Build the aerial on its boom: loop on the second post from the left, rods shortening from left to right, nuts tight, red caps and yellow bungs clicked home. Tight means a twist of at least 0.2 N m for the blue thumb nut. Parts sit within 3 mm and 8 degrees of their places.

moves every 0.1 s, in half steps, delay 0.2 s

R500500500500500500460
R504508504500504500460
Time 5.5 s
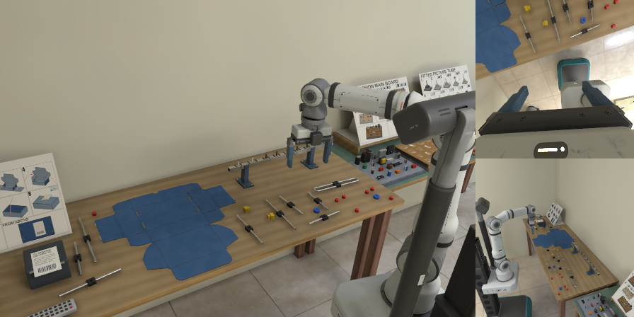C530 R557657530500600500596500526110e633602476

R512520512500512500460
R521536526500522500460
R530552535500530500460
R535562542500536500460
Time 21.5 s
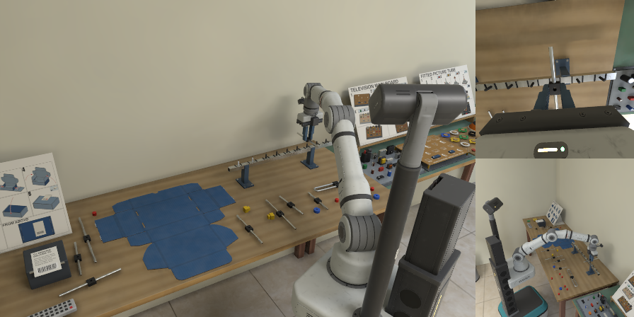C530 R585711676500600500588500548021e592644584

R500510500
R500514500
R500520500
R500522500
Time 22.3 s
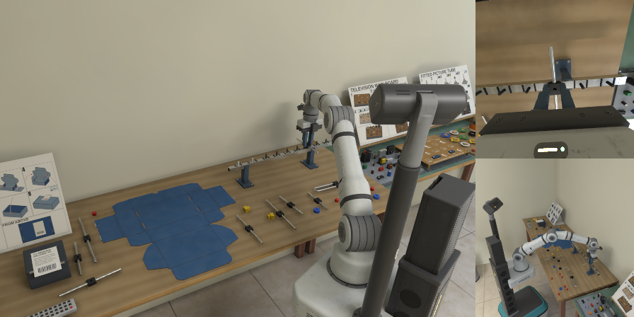C530 R585718676500600500588500548021e592645585

hold
R500504500500500500513
hold
hold
R500500500
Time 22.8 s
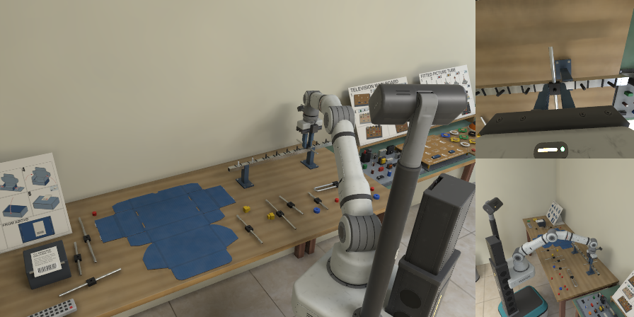C530 R585719676500600500588500548021e592645585

hold
hold
hold
hold
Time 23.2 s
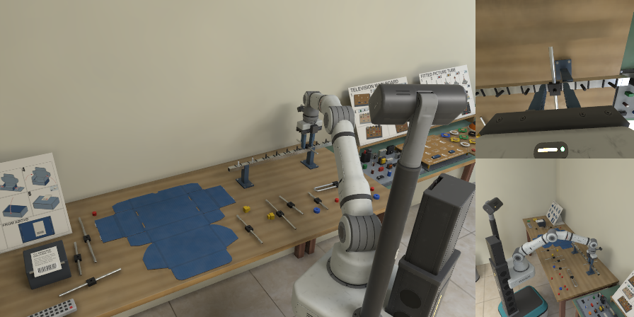C530 R585720676500600500588500548034e592645585

R502478500
R502456498500498500518
R508438488500488500500
R517438474500476500500
R523458467500466500500
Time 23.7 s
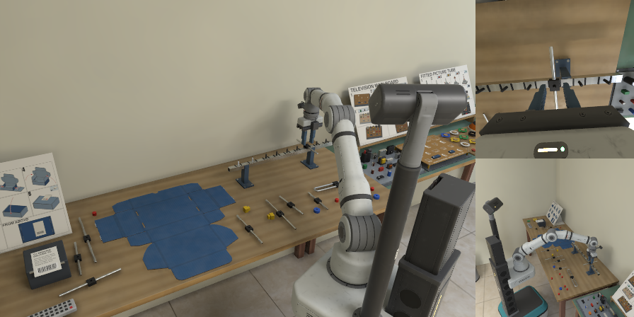C530 R585714676500600500587500549034e592644584

R525482461500462500500
R525498461500460500500
R527500461500462500500
R527498461500462500500
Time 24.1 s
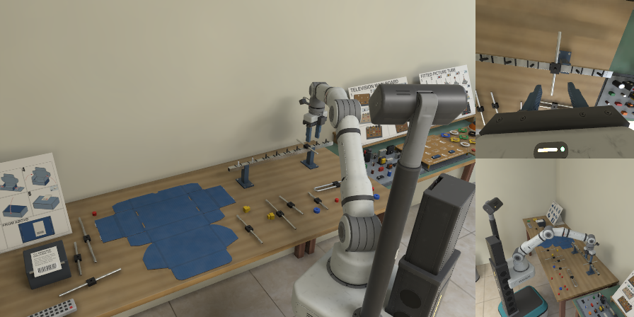C530 R590707669500600500573500568052e594636578

R525500461500460500500
R525498461500460500500
R527500461500462500500
R527500461500462500500
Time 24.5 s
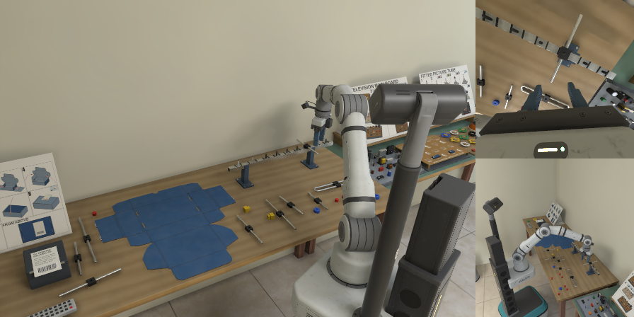C530 R595707661500600500551500586052e596629571

R525500461500462500500
R525502461500460498500
R527510461500460498500
R527518461500462500500
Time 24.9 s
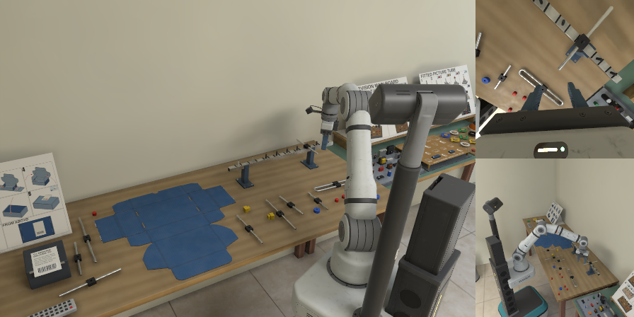C530 R600707653499600500526500597052e599623564

R525526461500462500500
R525536461500462500500
R527544461500460500500
R527548459500462500500
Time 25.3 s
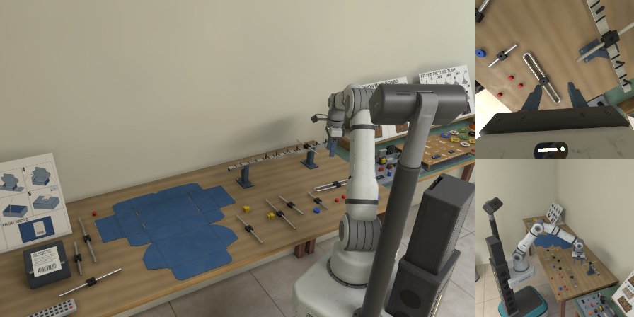C530 R606712645500600500498500600052e601619559

R525550461500462500500
R523558463500464500500
R523566467500466498500
R515564476500478498500
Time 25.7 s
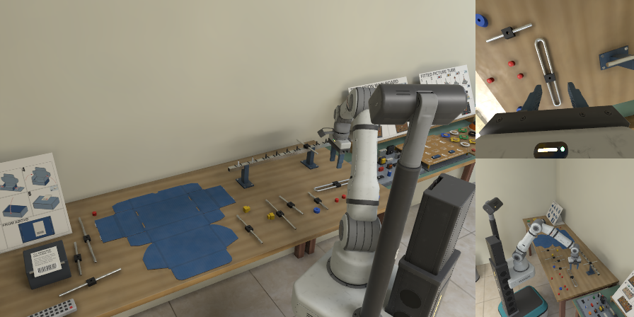C530 R611722637499600500470499596052e603618556

R506554488500490500500
R502538496
R502524500
R500510500
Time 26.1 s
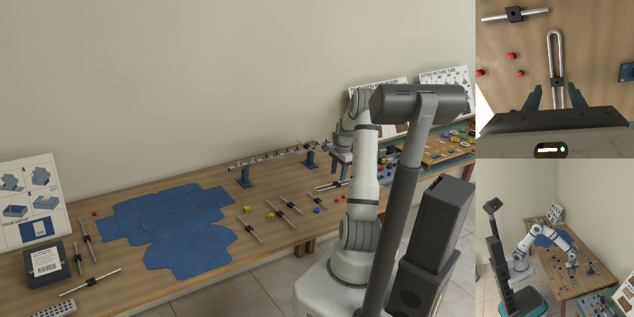C530 R614734633500600500458500591052e605619558

R500506500
hold
hold
hold
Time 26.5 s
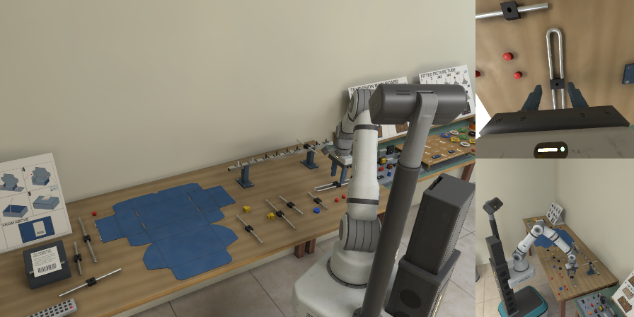C530 R614737633500600500458500591052e605620560

R500516506
R502532512
R502540510
R502534504
R500520500500502500500
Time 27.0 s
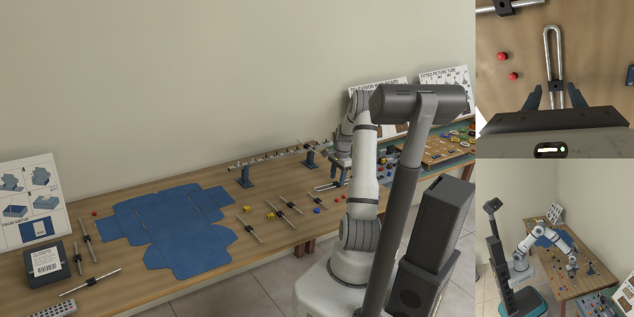C530 R614741634500600500458500591052e605622562

hold
hold
R500498500500500500470
hold
hold
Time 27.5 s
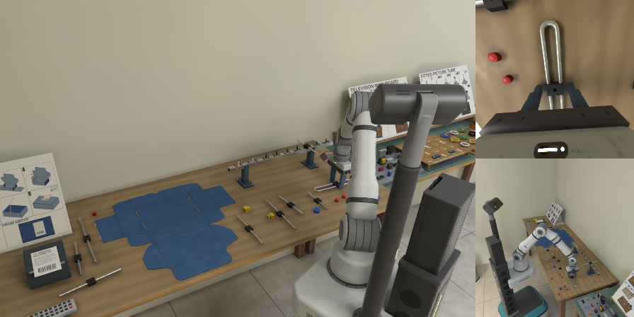C530 R614744635500600500459500591052e606624565

R500500500
hold
hold
hold
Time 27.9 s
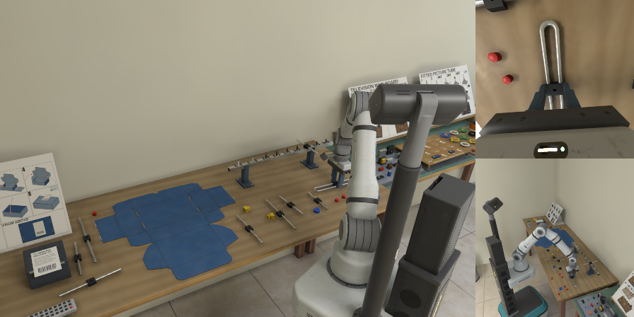C530 R614744635500600500459500591033e606624565

hold
R500478500
R500450500
R500418500
R500398502
R500386502
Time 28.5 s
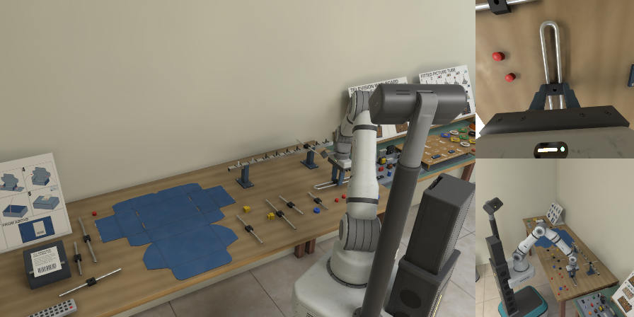C530 R614740635500600500459500591033e605623563

R494384502500502500500
R472400501500512500500
R446420503498524500500
R424454504498534500500
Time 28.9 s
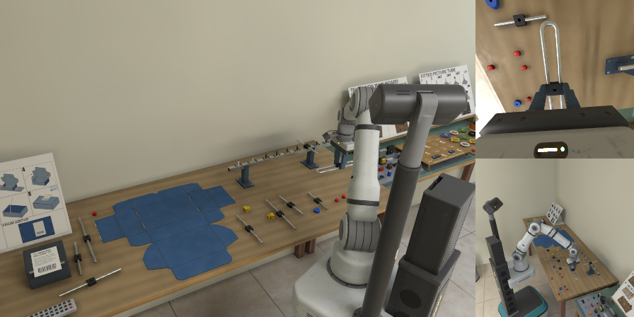C530 R614718635500600500459500591033e604616553

R416480506500538500500
R412496506500540500500
R412496506500542500500
R410496506500542502500
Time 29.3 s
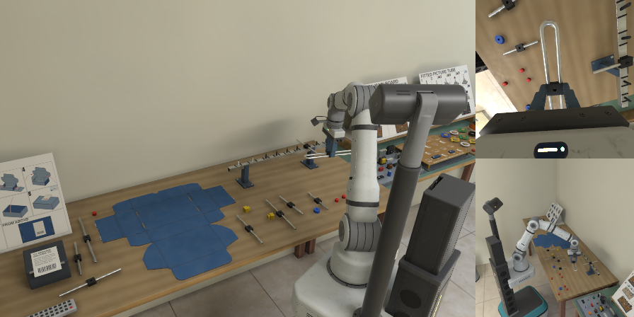C530 R600707635500600500479500598033e599614549

R412496506500540502500
R412496506500540502500
R412498506500542500500
R412496506500542500500
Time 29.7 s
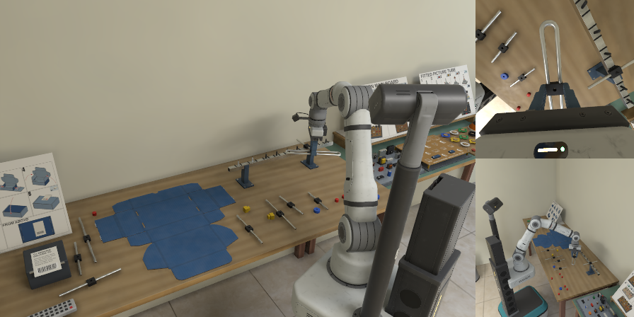C530 R582706637500600500509500600033e592614550

R412496506500540500500
R412496506500540502500
R412496504500540502500
R412498506500542502500
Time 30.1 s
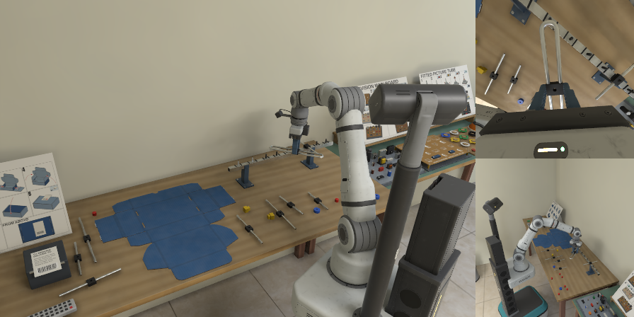C530 R563705638501600500537500593033e585617553

R412496506500542500500
R412496506498540500500
R410496506500540500500
R412496506500540502500
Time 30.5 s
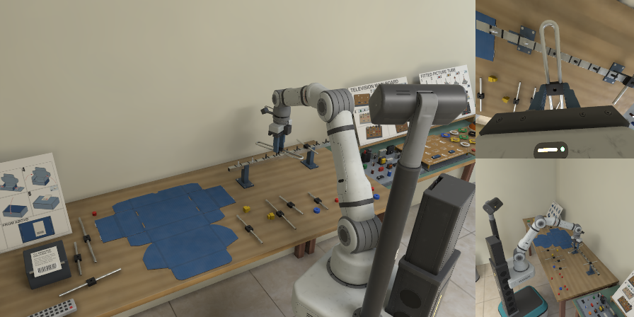C530 R545705639500600500563500578033e577620556

R416500506500540502500
R432516504500532502500
R452534503500522500500
R476534501500512500500
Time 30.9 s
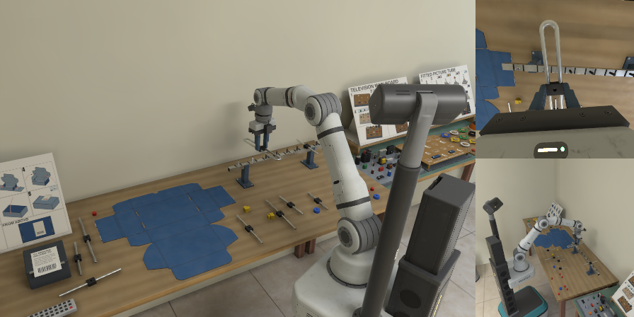C530 R527704640500600500582500557033e569625560

R490526500
R498514500
R500508500
R502504500
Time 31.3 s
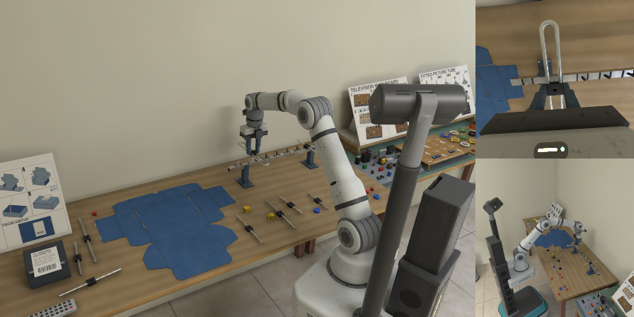C530 R520710641500600500588500548033e564629562

hold
hold
hold
R498504502
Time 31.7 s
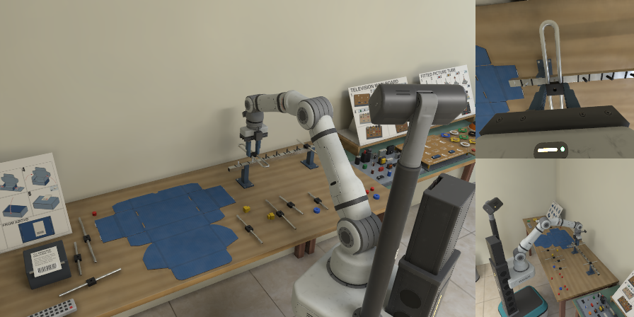C530 R521712641500600500588500548033e564629562

R498510504
R500512504
R500510502
R500510500
R500514498
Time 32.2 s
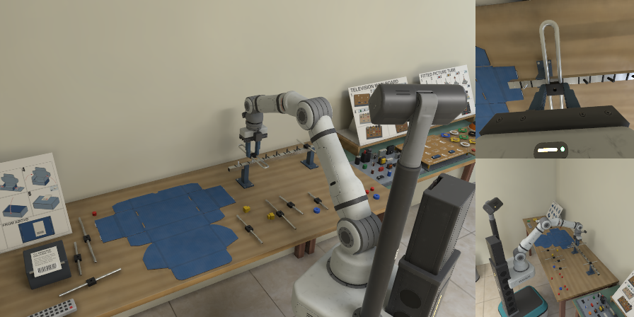C530 R520713641500600500588500548033e564630563

R502518498
R502520500
R500520500
R500516500
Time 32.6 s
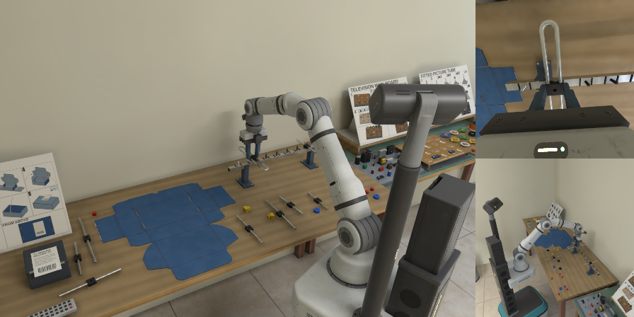C530 R520716641500600500588500548033e564631564

R500508498
R500502500
hold
hold
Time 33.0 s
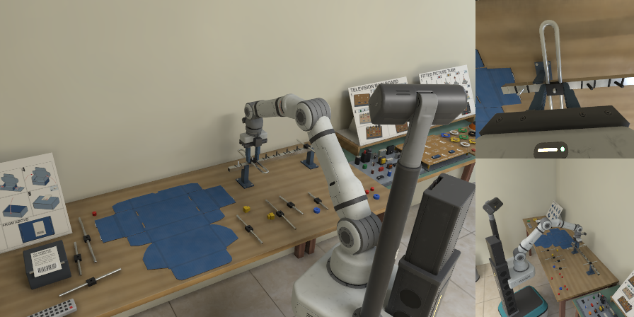C530 R520719641500600500588500548033e563631564

R500502500500500500513
hold
hold
hold
hold
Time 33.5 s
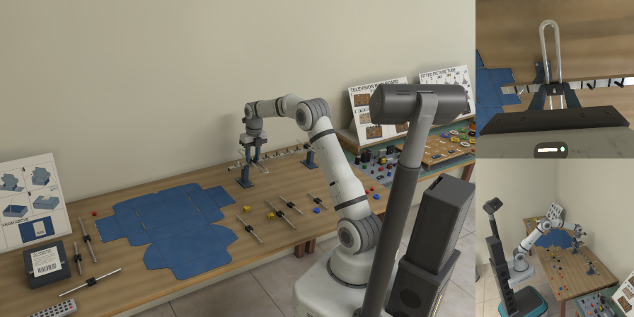C530 R520719641500600500588500548040e563631564

hold
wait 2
R500478498
R502458494
R513440472
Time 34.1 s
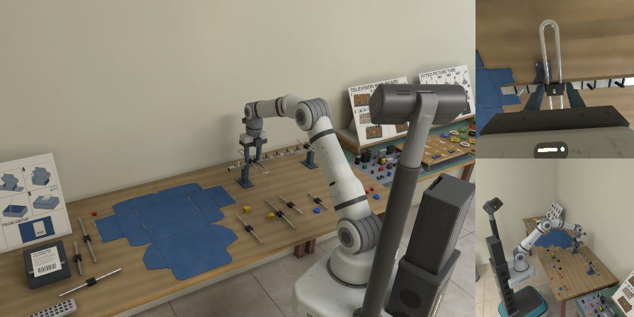C530 R520719641500600500588500548046e563632564

R523440447500500500491
R534456421
R540480405
R545498399498502500500
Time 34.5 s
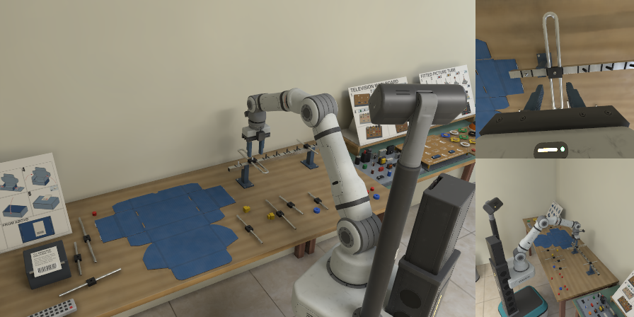C530 R523708634500600500588500548041e567625558

R545500399
R545504399
R543510399
R540526403
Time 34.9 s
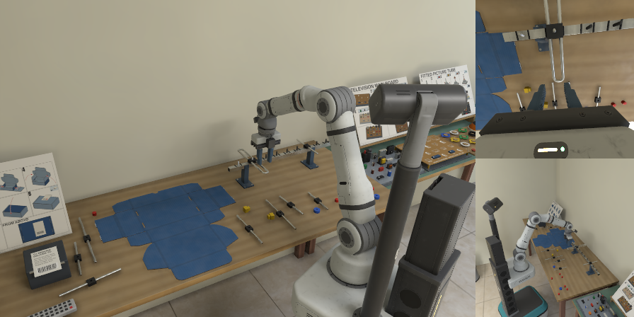C530 R532707614499600500588500547037e575613542

R538542409500502498500
R536558417
R534568423
R528578437
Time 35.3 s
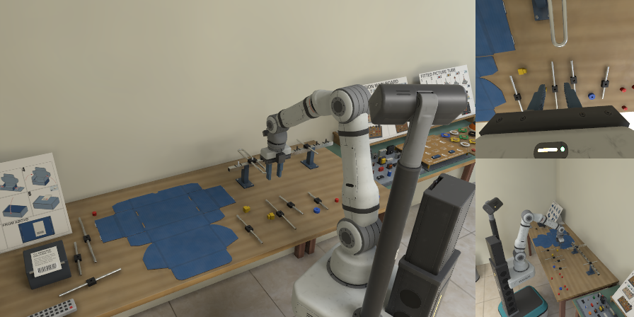C530 R540714595500600501588500547037e582607528

R521580453
R513570470
R506552486
R502532494
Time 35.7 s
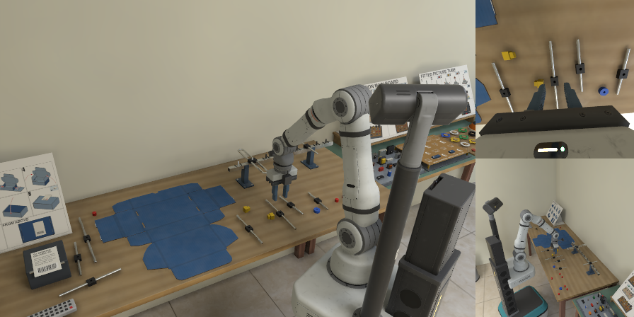C530 R545730583500600500588500547037e582606526

R500520498
R500510500
hold
hold
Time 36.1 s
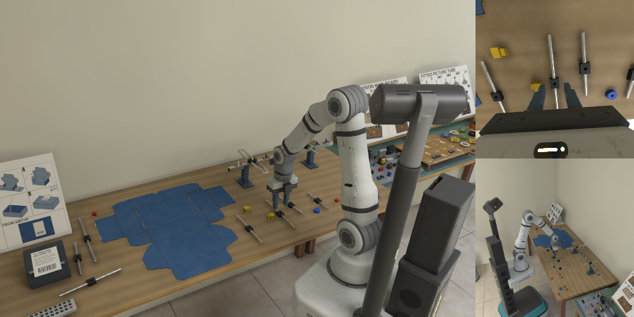C530 R546736581500600500588500547037e580608530

R500500500
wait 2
R502516496
R502532492500498500500
R502540492
